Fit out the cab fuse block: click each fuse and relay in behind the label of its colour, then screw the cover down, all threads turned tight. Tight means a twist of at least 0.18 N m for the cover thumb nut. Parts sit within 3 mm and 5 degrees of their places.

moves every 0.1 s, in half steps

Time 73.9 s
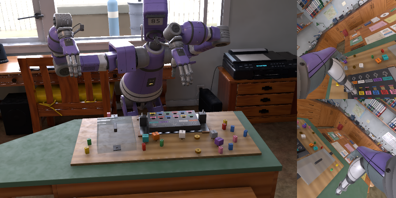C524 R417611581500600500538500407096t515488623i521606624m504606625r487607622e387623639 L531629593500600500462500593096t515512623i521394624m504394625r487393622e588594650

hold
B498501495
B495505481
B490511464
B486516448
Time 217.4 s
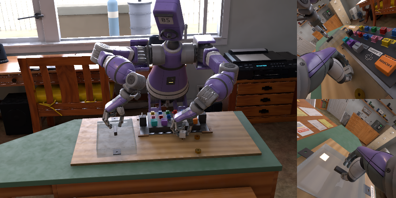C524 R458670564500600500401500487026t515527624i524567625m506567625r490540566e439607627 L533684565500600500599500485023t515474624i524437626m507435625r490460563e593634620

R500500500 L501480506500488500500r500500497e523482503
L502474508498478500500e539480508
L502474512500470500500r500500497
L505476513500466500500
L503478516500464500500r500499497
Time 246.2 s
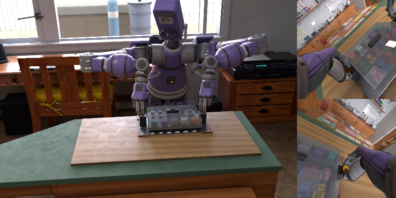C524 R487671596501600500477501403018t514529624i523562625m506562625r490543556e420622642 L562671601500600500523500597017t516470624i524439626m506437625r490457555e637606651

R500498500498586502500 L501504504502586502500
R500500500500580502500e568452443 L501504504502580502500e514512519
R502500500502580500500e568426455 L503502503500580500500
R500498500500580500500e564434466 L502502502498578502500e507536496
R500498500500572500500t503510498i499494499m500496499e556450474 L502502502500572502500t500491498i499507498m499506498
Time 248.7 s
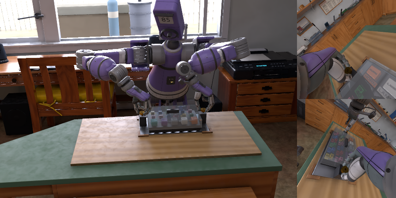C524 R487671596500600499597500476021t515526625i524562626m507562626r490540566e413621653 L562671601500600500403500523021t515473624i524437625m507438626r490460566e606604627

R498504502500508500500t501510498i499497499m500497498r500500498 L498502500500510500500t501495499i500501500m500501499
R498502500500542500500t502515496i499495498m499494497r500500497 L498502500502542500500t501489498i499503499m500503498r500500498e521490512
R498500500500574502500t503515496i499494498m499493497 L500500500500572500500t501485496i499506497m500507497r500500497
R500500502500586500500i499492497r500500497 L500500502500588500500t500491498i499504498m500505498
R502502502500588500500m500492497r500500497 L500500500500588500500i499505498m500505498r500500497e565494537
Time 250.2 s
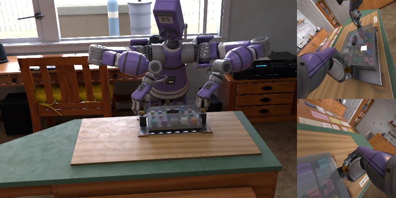C524 R487672596501600500419501441018t514529624i524562625m506561625r490542557e434609630 L562672601500600499581500559018t514469624i524437625m506437625r490458556e643611656

R502496500500568502500t503510498i499496499m500496499e562454473 L498498502500568502500t501493498i499504499m500505498e498534488
R502494498500538502500t501502500i500499500m500499500r500499500 L498496502502538500500t500498500i500501500m500501500
R502492498500504500500t500499500i500501500m500501500r500499501 L498492502502504500500t500501500i500499500m500499500
R500492500500462500500t501499500i500501500 L498494502502462500500t500501500i500499500m500499500
R500496500500432500500t501499500i500502500m500501499 L500498502502434500500t500502500i500498500m500498500
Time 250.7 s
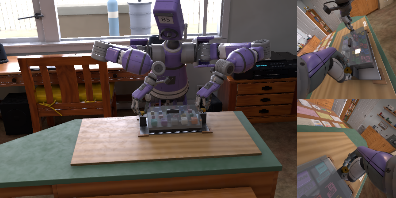C524 R487670596500600500417500445022t514527624i524563625m506563626r490542557e440603628 L562671601500600500583500555022t514471624i524435625m506435626r490458556e643614656

R500500502500420500500t500498500i500503500m500502500e444502543 L500500502502422500500t500502500i500497500m500498500
R500500500500418500500t500496500i500504500m500504500 L500500502502418500500t500503500i500497500m500497500e496506491
R502500500500416500500t500498500m500504500e426532557 L500500500500412500500m500498499
R500500500500408500500m500504500r500499502 L500500498498404500500i500500499
R498502500502398500500t501500500i500502500r500499505 L498498498498396500500i500501500
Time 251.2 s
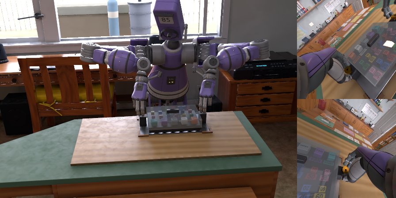C524 R487670596500600500484500401029t514524624i524567625m506568626r490541558e422609642 L562671601500600500516500599027t514474624i524432625m506432625r490458556e640613651

R498500500500396500500r500499506 L498498498500394500500m500499500r500501501e427472425
R498500500500400500500t501500500r500499506 L500500498500400500500t501501500i500499500r500501504
R498500500502408498500 L500502498500408498500i500499500r500501505
R500502500502414498500r500500503 L500502500502412498500r500501506e421484445
R500500498500414498500t500502500i500499500m500498500 L500502502504414499500t501499500m500501500r500501506e418456462
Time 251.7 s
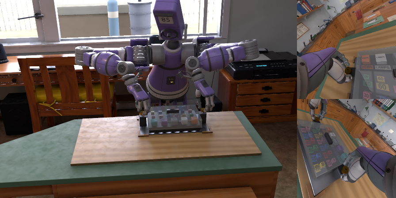C524 R487671596499600500567501426030t515524624i524569625m506569626r490540566e411618658 L562671601499600500434500575029t515475624i524431625m506431625r490459563e620608634

R500500498500414498500t500505500i500496500m500494500 L500500500502412500500t501496500i500504500m500505500e419442474
R500500498500414498500e509514476 L500498500500412498500
R500502500500424500500t500505500i500496500m500494500 L500500500500426498500t500496500i500504500m500505500
R502504500500454500500t500499500i500495500m500494500 L500506500502458500500t500497500i500504500m500505500
R502506500t500499500m500499499 L500508500502486500500t500502500i499499500m500505500
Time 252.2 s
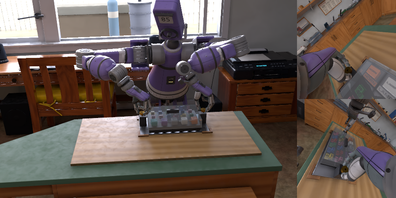C524 R487671596500600500597500476020t515527625i524563625m506561626r490540566e413620653 L562671601500600500403500524020t515472624i524436625m506438625r490460566e605602628

R500504502t500502500i499500500m500499499 Lt500501500i499500500m500501500
R498504502500512500500t501509498i499499499m500497498r500500499 L500502500500512500500t500494499i499503499m500501499
R498502500500544500500t501514496i499497498m500494498r500500497 L500502500500546500500t501490498i500505499m500502498r500500497
R498500500500574502500t502516495i499494498m500492497 L500500500500576500500t500493498i500503499m500502499
R500500502500586500500t502514496r500500497 L500500500498586500500t500493498i499504499r500500497
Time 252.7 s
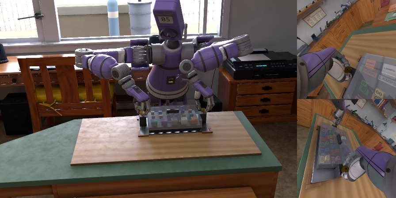C524 R487671596499600500581501441018t514530624i524564625m507562625r490540563e411621657 L562672601500600500420500559019t515470624i524435625m506438625r490460563e610602630

R502500502500586500500i499493498r500500497 L500500500500584502500t500492498i499505499m500503499r500500497
R502500502500588500500m499492497 L500500500500586502500t501490498i499506499m500504499e569504545
R502500500500592500500r500500497 L500500500500590500500t501489497i499507498m500505498r500500497
R502498500498594500500e530494447 L500500500500594500500t501488497i499507498m500506498r500500497
R502500500498600500500r500501497 L500500500500600500500t501490497
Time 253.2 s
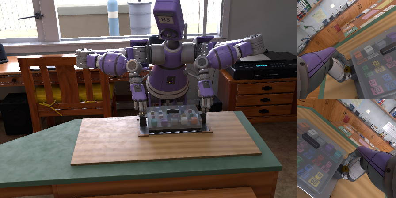C524 R487671596500600500508500400017t514530624i524563625m506561625r490540559e413620652 L562672601500600500492500600018t515469624i524436625m506438625r490460559e629604643

R502500500500606500500 L498500502500606502500t501488497r500499498e573526573
R502498500500582500500e562474428 L498500502498582502500
R502498500498550502500r500501498 L498500502498550502500i499508498r500499499
R500498500498532502500e531480471 L498500502502532500500r500499499
R502498498500528502500 L498500502502528500500
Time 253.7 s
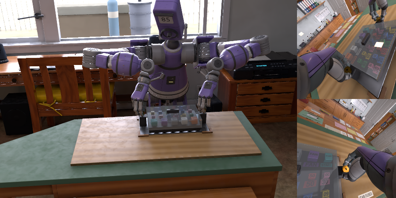C524 R487671596500600499455499411017t514530624i524563625m506561625r490542556e425615637 L562672601500600500546500589018t514469624i524436625m506438625r490458557e641609655

R502498498502528502500 L498500502502526500500
R502498500500528500500 L498500502502526500500t502489497r499499499
R502498500500528500500t505514496i499495499r500501500 L498500502502526502500
R502498500500526502500e524488481 L498500502500526502500
R502498500500538500500e538470478 L498502502502540500500
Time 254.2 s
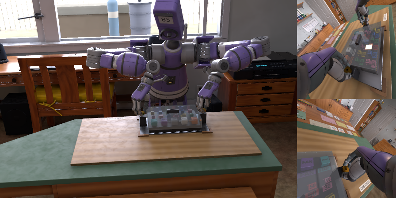C524 R487672596500600499431500427018t514530624i523563625m506561625r490543556e431613632 L562672601500600499569501572018t514469624i524436625m506438625r489457556e643610657

R502498500502560500500e555452472 L498502502502560498500
R502498498502574500500e568444471 L498500502502572500500
R502498498500554502500e548454484 L498500502502554502500
R502498498500524502500 L498500502500526502500
R502498498500506500500
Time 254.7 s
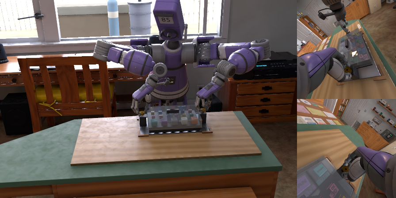C524 R487672596500600500407500462018t515530624i523563625m506561625r490543556e443603627 L562672601499600499593501537018t514469624i524436625m506438625r489457556e642614655

Lt503488497
R502498498t503513497m500494498 Lt503489497i499507498
R502494498t501506499i500498499m500497499 L499498504t501495499i499503499m500503499
R501492496502498500500t500499500i500501500m500500499 L497494507503498497500t499500500i500499500m500499500
R501492496502476500500i500501500m500501500 L497494507505474497500t500501500i500499500m500499500
R502492498500444500500t501499499i500502500m500501499 L499496504503444497500t500502500i500498500m500499500
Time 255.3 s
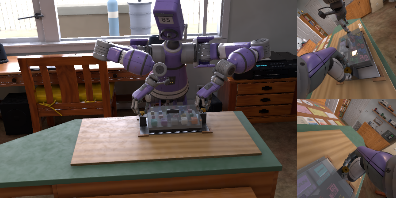C524 R487671596500600500408500460021t514528624i523563625m506562625r490543556e441602628 L562671601500600500592500540020t514471624i524435626m506436626r489457556e642612655

R500496502500426500500t501499500i500503500m500501500 L499498504502426498500t501502500i500498500m500499500e502482510
R500500502500420500500t500497500i500504500m500503500 L498500502500418498500t501504500i500496500m500498499
R500502500500416500500t500497500m500503500 L500500500500416500500m500496499r500502504
R500500500502416500500t500498500i500502500m500504500r500499501 L500498500498414500500m500497498r500501505
R500500500502404500500m500503500r500499505 L500498498498402498500r501501505
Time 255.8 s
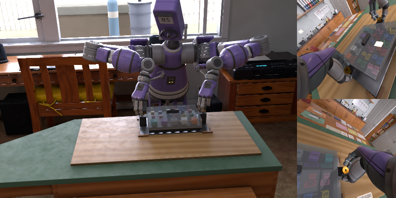C524 R488670596500600501465500407028t514524624i523568625m506567625r490543556e425607640 L562671602500600502536498593030t515475624i524431626m506430625r489459559e640608653

R498500500500396498500i500501500r500497506 L498500498500396498500r501501506e430468431
R496502501500398498500r500498507 L498500498500396498500m500501501
R498502500500404498500t501500500r500499505 L500500500499402496500r500501504e417472434
R500500500502410498500 L502500500499410496500
R500498498502414498500r500500502 L500500500500414498500
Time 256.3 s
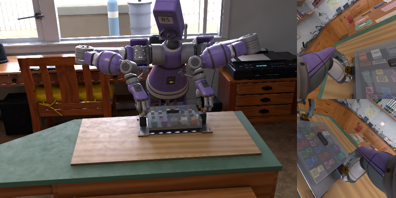C524 R487670596499600500553501415030t515524624i523569625m506569626r490540565e411617657 L562671601500600501447500585030t515475624i524430626m506431626r490460566e620602636

R500500498500414498500t500503500i500497500m501496499 L498500500502414498500t500496500i500505500m500504500e428496458
R500502498500414498500t500504500i500496500m501494499e505516485 L498502500502414498500t500495500i500506500m500506500e426476471
R500500498500414500500t500504500m500495500 L500500500500414498500i500506500e430472480
R500502500500436500500t500501500i500496500m500496500e514516470 L500502500500436498500t500496500i500501500m500506500e448478488
R502504502500472498500t500498500i500496500m500496500 L500506500500474500500t500496500m500506500
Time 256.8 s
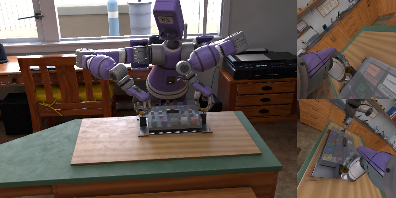C524 R487670595500600500596500473022t515527624i523565625m506563625r490540566e413620653 L562671601501600501403500526020t515471624i524435626m506437626r490460566e603597629

R500506502i500496500m500495500 Lt501500500i499502500m500501500e492492502
Ri500501500m500495500 Lt501495498i499506498m500502498r500500499
R498502500500528502500t500505499i500499499m500499499 L500502500502526500500t501490497i499507498m500504497r500500497
R498502500500564502500t501510498i499496499m500498498r500500498 L500502500502564500500
R500500502500584500500t501514497i499493498m499495497r500500497 L498500500500584502500r500500497
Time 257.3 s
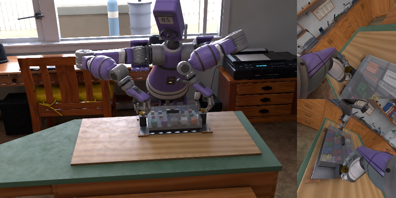C524 R487671595500600500589500455019t515528624i524563625m507561625r490540566e412621655 L562672601501600501411500545017t515470624i524436625m507439625r490460563e605596631

R500500502500588500500m499494497 L498500500500586502500t501490498i499506499r500500497
R500500502500586500500t503513497i499493498m499493497r500500497e499486504 L498500500500586502500t501490497i499508498m499505498
R502498500498586500500r500500497 L498500500500586502500t501488497i499509498m499506498r500500497
R502498500498590500500e523474462 L498500500500590502500t502488496i499510497r500499497e588540547
R502498500498598500500t504513497r500501497 L498500500500596502500
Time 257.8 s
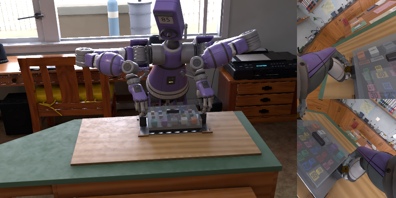C524 R487671596500600501528501404017t513529624i523562625m506560625r490540561e413618654 L562672601501600501472499596017t514468624i524435626m506438625r490460559e625600641

R502498500498604500500 L498500502501602504500m500507497r500499498
R502498500498604500500e574464413 L497500503501604504500
R504498499498598500500m500494498r500501498 L497500503500598502500
R504498499498588502500 L497500505500588502500r500499499
R504498499498582502500e570480442 L497500505503582503500e514512516
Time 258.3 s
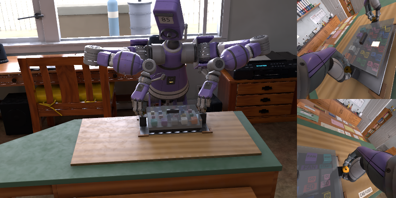C524 R487672596501600501448501415017t513529624i523561625m505560625r490542558e429611634 L562672601502600501552499586017t513468624i524436626m506438625r490459557e641609655

R504498499498580502500t506514496r500501498e570464455 L497500505503580503500e509522502
R503498497498580500500t506513497e568458465 L497500505503578503500t504489497i499508498r500499499e506544489
R503494497498560500500t503506499i500497499m500497499r500501500e549466479 L497498505503558503500t502494499i499504499m500503499e503546483
R503492497t500499500i500499500m500499500r500499501 L497494505502528502500t500499500i500499500m500499500r500501500
R502492498500486500500t500499500i500501500m500501500 L497492507502486500500t500501500r500501501
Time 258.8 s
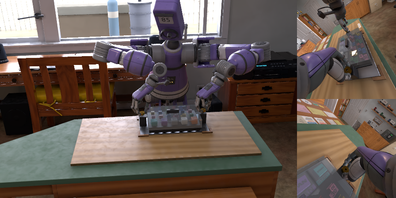C524 R487671596500600501408500462019t513528624i524563625m505562626r490543556e442604627 L562671601501600500593499538018t512470624i524436626m506437625r490457556e642617654

R502492498500448500500t500498500i500501500m500501499 L497494507502446500500i500498500m500498500
R502496500498424500500t500498500i500502500m500501499e450500535 L499498504502422500500t501501500i500497500m500498500
R500498500498414498500t500497500i500503500m500502499 L498500502500414500500t501503500i500496500m500498500
R500500500500412498500t501497500i500505500m500506500r500499504 L500500500500412500500i500496500m500498499
R500502500500406500500t502498500m501506500r500499505 L500500498500404500500
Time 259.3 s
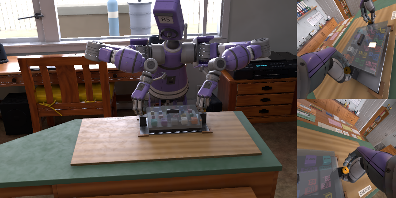C524 R488670596500600500451500413026t513525624i524566625m505566625r490541558e428606637 L562671602501600502550498587027t513473624i524431626m506431626r490458557e642612654

R500502500500398500500m501504500r500499506 L500500498500396500500
R498500500502396500500i500501500r500499505 L500500498498394498500
R498500500502400498500t501500500r500500504 L500500498497398497500t501501500r500501504e421476427
R498500500500404498500 L500500498500404498500i500501500r500501505
R498500500500410498500 L500500500502410498500t502502500r500501506e421484443
